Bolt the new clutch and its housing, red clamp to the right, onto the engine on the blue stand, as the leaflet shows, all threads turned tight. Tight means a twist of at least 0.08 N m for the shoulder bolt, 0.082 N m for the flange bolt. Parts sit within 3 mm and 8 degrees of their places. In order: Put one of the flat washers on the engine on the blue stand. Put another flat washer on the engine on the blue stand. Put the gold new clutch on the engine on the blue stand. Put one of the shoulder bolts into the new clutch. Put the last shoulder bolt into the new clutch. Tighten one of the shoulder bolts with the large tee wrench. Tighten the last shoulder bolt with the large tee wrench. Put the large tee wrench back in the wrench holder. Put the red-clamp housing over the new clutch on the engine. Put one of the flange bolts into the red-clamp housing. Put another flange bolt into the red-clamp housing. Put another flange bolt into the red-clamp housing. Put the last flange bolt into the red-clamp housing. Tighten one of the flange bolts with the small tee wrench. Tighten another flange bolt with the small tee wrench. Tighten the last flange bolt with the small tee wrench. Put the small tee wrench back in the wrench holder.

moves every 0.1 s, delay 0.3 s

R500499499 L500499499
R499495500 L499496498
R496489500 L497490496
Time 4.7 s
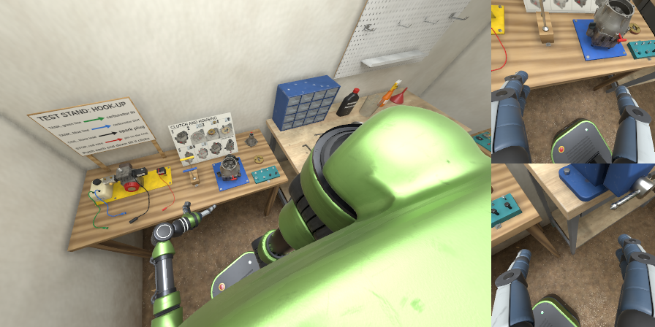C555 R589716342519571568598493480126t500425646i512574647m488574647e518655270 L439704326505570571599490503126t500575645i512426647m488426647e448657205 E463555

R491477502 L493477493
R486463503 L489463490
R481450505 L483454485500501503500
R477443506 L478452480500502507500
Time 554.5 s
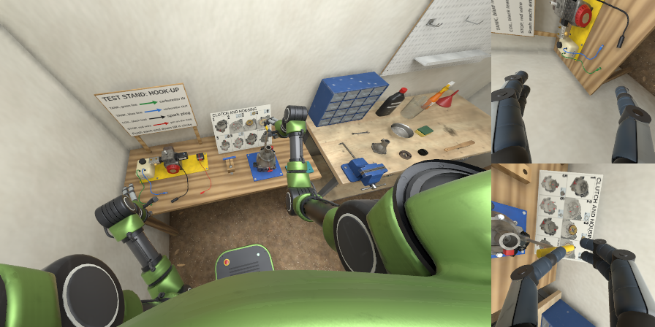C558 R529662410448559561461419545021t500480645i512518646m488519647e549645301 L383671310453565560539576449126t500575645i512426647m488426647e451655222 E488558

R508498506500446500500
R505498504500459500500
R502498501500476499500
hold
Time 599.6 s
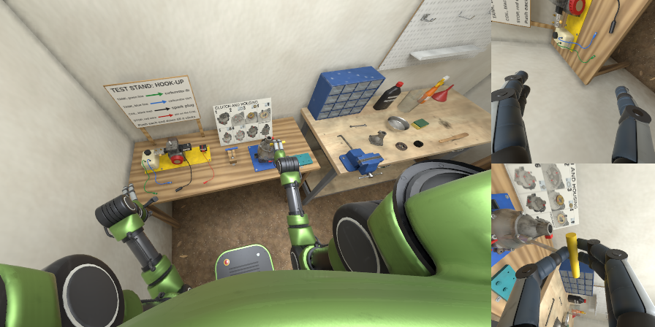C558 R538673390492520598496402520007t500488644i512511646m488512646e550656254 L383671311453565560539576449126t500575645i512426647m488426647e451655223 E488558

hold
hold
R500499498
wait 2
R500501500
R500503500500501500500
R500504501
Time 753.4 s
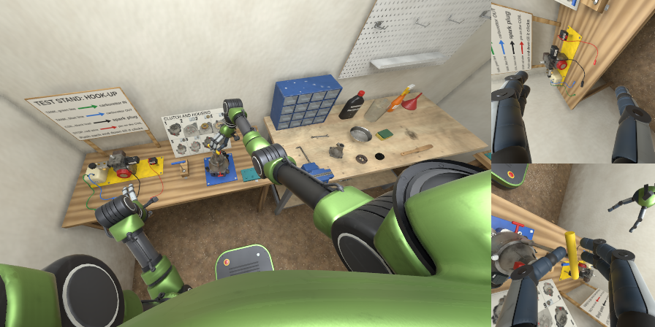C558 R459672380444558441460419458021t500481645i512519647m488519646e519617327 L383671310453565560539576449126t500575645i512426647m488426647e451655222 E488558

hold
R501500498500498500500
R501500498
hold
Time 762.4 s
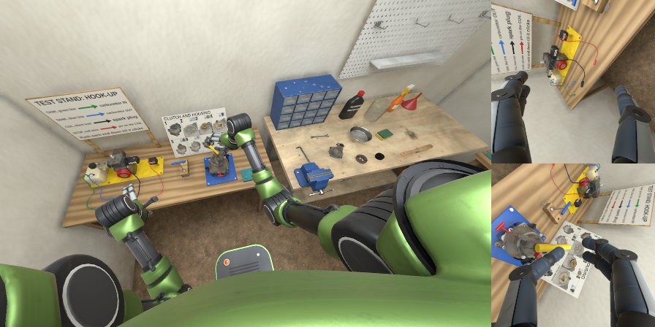C558 R459659378422559520443419514026t500478645i512522647m488521646e529644298 L383671311453565560539576449126t500575645i512426647m488426647e451655223 E488558

R502509509501458500500
R502516504501473500500
R501520500501485499500
R500522498501492499500
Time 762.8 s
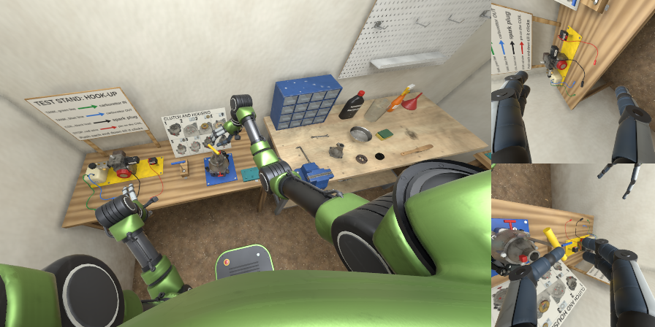C558 R461660382429558460450418471026t500478645i512522647m488521646e524627320 L383671310453565560539576449126t500575645i512426647m488426647e451655222 E488558

R499521497501495499500
R496518495
R494513493
R494510492
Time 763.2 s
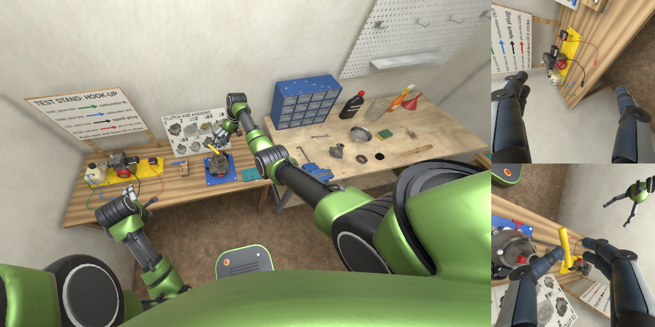C558 R462666383441558444459419459026t500478645i512522647m488521646e521618327 L383671310453565560539576449126t500575645i512426647m488426647e451655222 E488558

R496506494
R498503496
hold
hold
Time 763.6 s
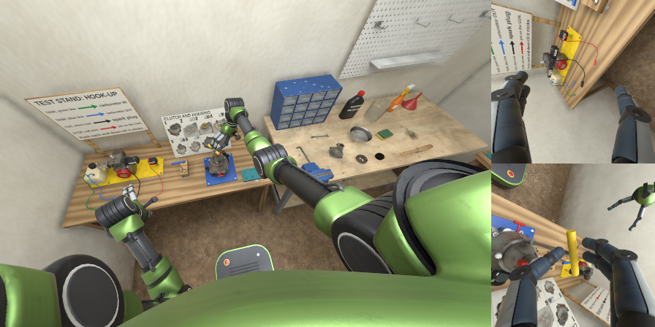C558 R460672381443559442459419458026t500478645i512522647m488521646e519618326 L383671310453565560539576449126t500575645i512426647m488426647e451655222 E488558

hold
Rt500504500i500494499m500496500
hold
Rt500504500m500496500
Rt500504500i500495500m500495500
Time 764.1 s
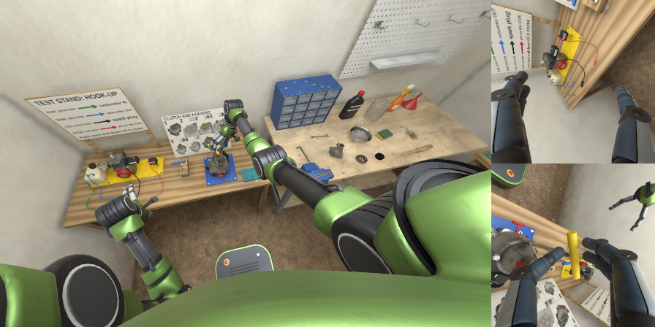C558 R459673381443559443459419458026t500478645i512522647m488521646e519618326 L383671310453565560539576449126t500575645i512426647m488426647e451655222 E488558

Rt500504500
Rt500504500i500496500m500495500
Rt500504500i500495500m500495500
Rt500499500i500501500m500498500
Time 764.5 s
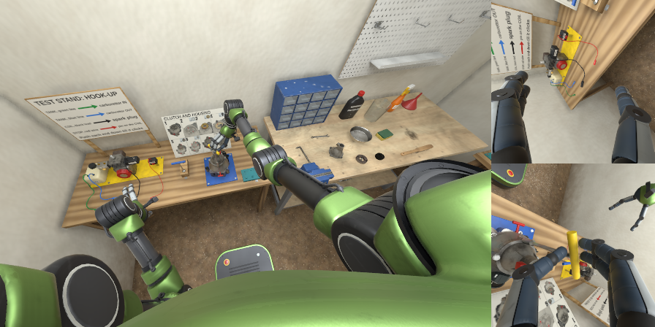C558 R459673381443559443459419458016t500483645i512516646m488517646e519618326 L383671310453565560539576449126t500575645i512426647m488426647e451655222 E488558

Rt500507497i500494498m500495498
Rt500517492i500486494m500487494
Rt500526485i500479490m500480490
Rt500526486i500479490m500480490
R501498498500503501500m500480490
R501498496500511500500
R501499494500521500500
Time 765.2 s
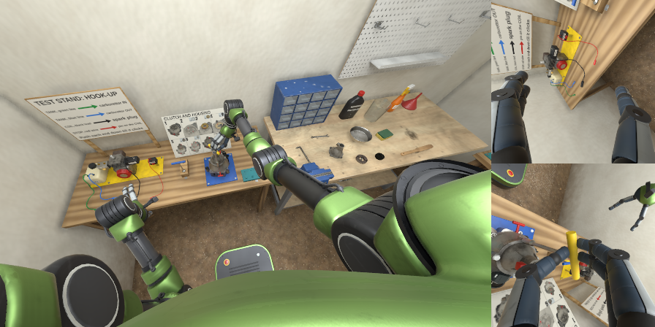C558 R459673381443559443459419458008t500487644i512512646m488512646e519618326 L383671310453565560539576449126t500575645i512426647m488426647e451655222 E488558

R500499492500532500500
R499499491499541500500
R498499490499548500500
R496499490499553500500
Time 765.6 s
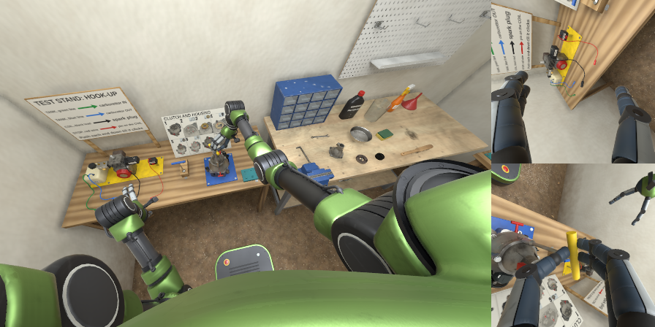C558 R459673380437559449455419463008t500488644i512512646m488512646e521623322 L383671310453565560539576449126t500575645i512426647m488426647e451655222 E488558

R495499491500556501500
R493499492500558501500
R493499494500559501500
R492499496500559500500
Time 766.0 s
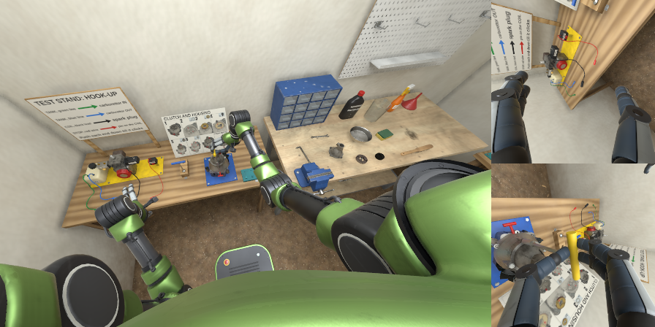C558 R457673378420559487442419491008t500488644i512512646m488512646e527639306 L383671310453565560539576449126t500575645i512426647m488426647e451655222 E488558

R492499497500559500500
R491499499500558501500
R491499500500558501500
R492499502500559501500
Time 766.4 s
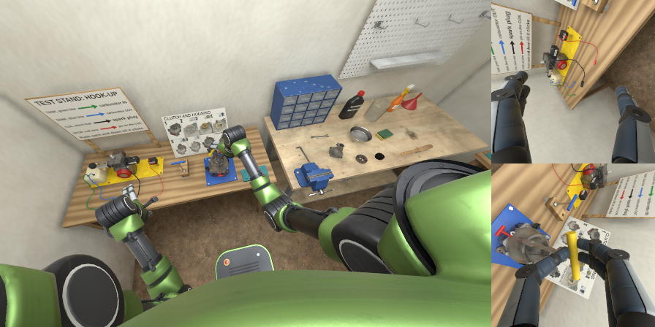C558 R455673378430559541449419530008t500488644i512512646m488512646e529648290 L383671310453565560539576449126t500575645i512426647m488426647e451655222 E488558

R493499503500559500500
R494499505500559500500
R494499506500558500500
R496499506500557500500
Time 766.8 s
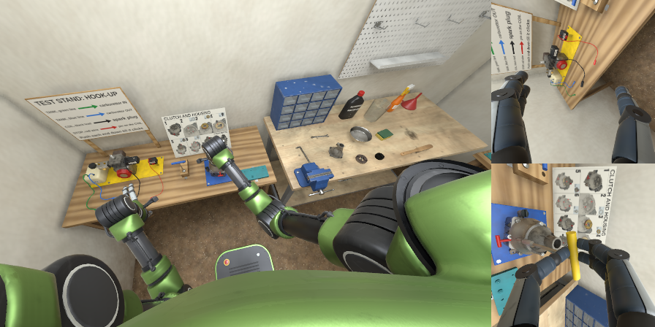C558 R452673379472559576479419555008t500488644i512512646m488512646e522647286 L383671311453565560539576449126t500575645i512426647m488426647e451655223 E488558

R498498506500553500500
R500498505500546500500
R501498504500535500500
R502498502500524501500
